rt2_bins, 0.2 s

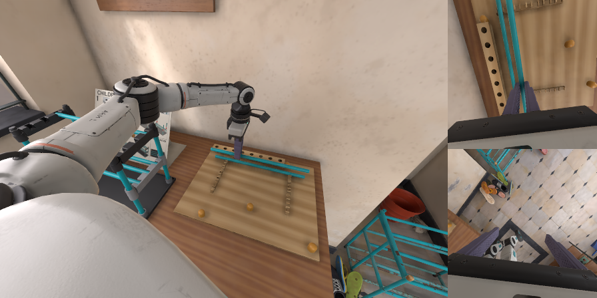R 300 -420 266, 0 0 -100, -57 -82 0, 128. L 583 354 100, 2 1 -100, -93 -36 -2, 13. Base. Head 40 40. Camera 135 55 576, 59 49 -64, 64 -77 0

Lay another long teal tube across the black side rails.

0 128 128 128 128 128 128 0 122 136 164 129 126 128 255 128 128 128 128 128
